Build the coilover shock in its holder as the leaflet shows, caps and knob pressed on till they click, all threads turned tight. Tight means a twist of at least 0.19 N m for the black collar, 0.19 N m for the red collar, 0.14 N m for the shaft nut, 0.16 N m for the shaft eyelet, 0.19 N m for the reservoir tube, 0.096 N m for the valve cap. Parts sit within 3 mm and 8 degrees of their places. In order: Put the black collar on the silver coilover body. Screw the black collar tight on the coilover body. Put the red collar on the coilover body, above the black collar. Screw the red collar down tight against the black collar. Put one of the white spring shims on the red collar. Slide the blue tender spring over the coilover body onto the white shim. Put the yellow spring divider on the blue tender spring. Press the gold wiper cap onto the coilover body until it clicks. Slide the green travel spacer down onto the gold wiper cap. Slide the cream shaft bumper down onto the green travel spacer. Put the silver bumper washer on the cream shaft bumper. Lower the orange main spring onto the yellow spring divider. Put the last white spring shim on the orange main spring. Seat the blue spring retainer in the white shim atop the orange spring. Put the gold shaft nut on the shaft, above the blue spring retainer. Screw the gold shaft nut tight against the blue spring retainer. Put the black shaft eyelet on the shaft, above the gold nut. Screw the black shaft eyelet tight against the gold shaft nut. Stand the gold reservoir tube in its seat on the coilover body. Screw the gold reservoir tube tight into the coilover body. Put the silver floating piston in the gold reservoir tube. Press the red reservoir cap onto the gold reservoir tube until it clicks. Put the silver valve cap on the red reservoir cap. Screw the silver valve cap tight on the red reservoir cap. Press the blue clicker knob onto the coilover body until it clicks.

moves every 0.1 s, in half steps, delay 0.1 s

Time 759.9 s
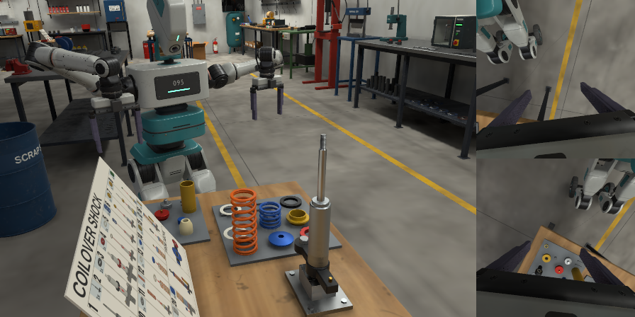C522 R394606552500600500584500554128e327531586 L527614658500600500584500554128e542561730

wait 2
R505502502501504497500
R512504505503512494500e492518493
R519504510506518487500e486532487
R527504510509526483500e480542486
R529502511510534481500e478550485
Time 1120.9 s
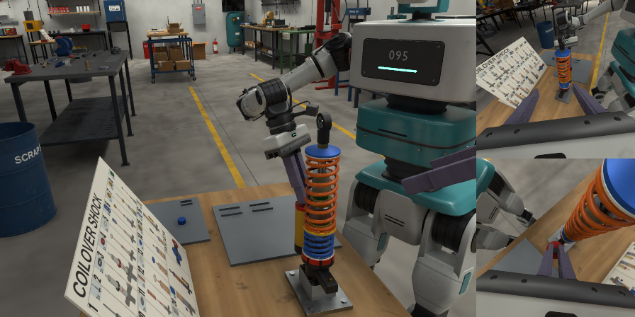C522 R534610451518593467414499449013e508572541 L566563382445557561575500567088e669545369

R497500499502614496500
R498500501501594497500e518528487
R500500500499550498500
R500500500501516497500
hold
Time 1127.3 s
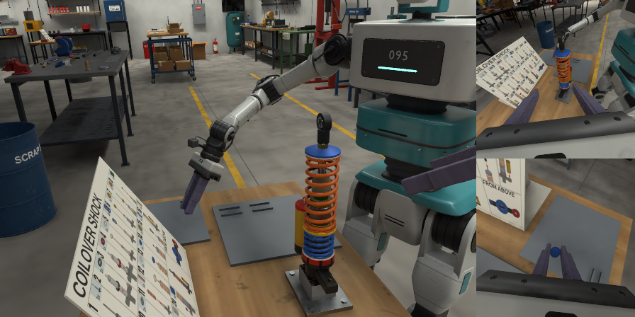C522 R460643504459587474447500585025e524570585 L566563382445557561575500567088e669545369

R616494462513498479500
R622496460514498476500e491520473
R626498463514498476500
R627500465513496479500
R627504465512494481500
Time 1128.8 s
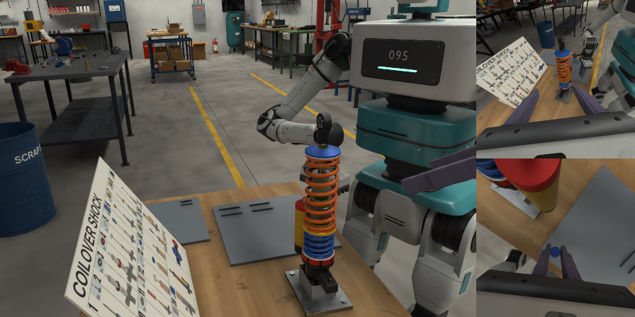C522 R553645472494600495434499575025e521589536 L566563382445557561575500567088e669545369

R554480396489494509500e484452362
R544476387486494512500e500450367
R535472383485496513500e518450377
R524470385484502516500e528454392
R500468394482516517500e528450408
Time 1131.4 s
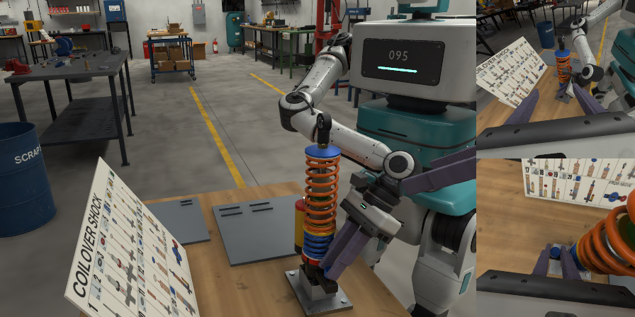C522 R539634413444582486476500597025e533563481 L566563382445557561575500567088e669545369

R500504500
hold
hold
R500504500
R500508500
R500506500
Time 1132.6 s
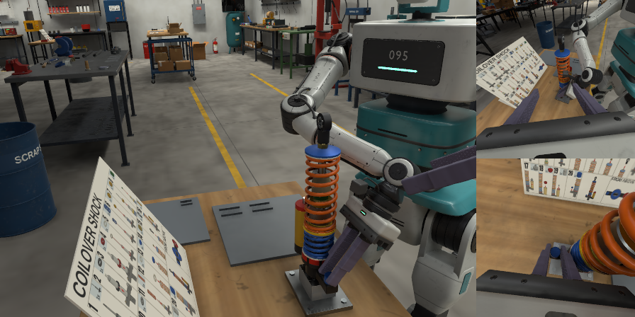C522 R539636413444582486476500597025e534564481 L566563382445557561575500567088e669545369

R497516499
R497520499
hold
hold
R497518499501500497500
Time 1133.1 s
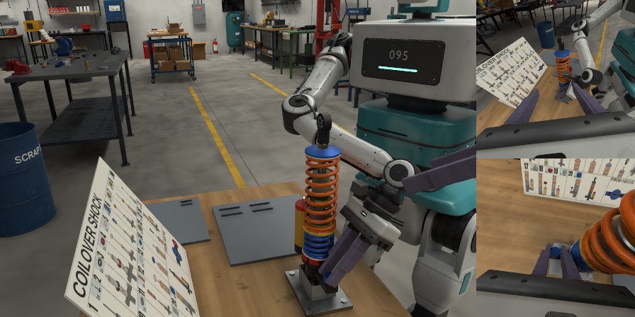C522 R539637413443581486476500597025e534564481 L566563382445557561575500567088e669545369

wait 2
R499512498
R500506500
R502500499
R503496501
R503494501
hold
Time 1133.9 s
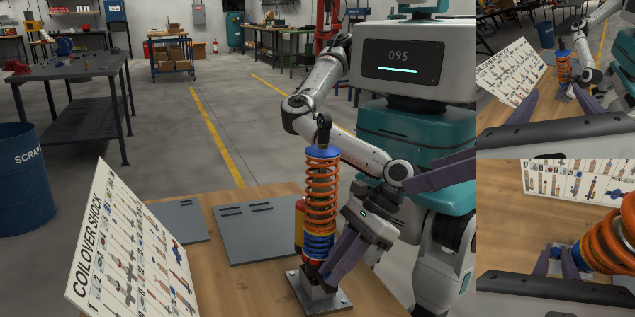C522 R539637413444582486476500597025e534564481 L566564382445557561575500567088e669545369

hold
R503496498
hold
hold
hold
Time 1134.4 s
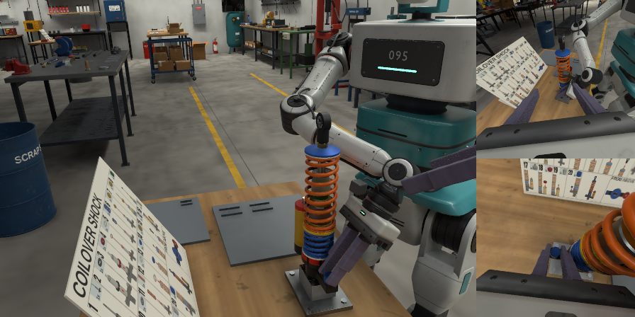C522 R539636413444582486476500597025e534564481 L566563382445557561575500567088e669545369

R502496499500500500510
R502496499500500500506
hold
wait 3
R504498502
R519486505
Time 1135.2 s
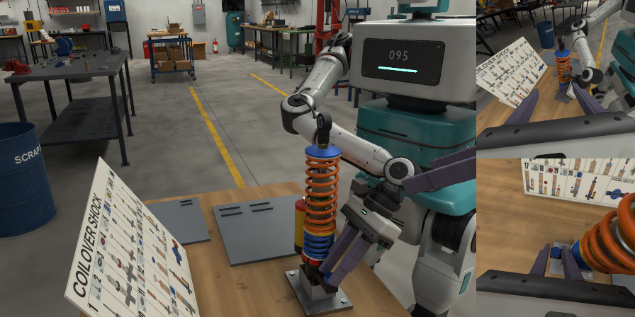C522 R540636413444582486476500597031e534563481 L566563382445557561575500567088e670545369

R541470511502498499510
R565462521502490492500
R587458529506480483529e488482500
R603460531513472470500e487480501
R612466531517468461537
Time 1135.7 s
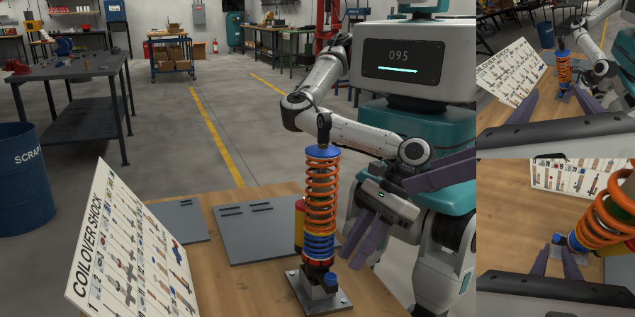C522 R560626419458589483463500593058e533560481 L566563382445557561575500567088e669545369

R611472529519470461500
R603476527520472466506
R582480523516478475500
R556488517511486482500
R527494508506492490500
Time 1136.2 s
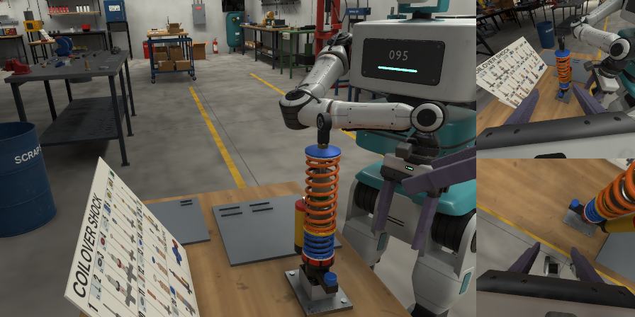C522 R584619426487599491442500582080e535560479 L566563382445557561575500567088e670545369

R508498502502498496500
hold
hold
hold
hold
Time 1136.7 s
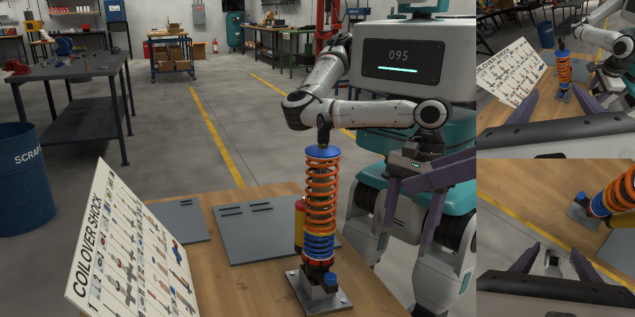C522 R585619426489599492442500581080e535560479 L566563382445557561575500567088e670545369

hold
hold
hold
hold
hold
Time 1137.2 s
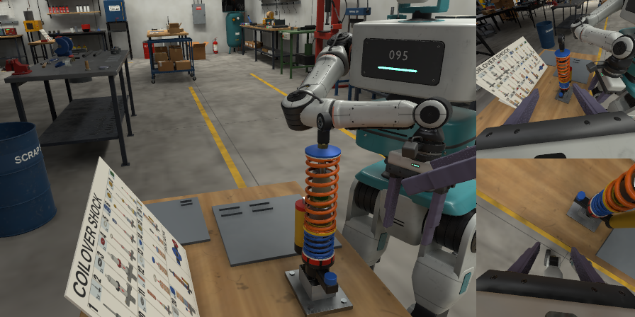C522 R585619426489599492442500581080e535561479 L566563382445557561575500567088e670545369

done
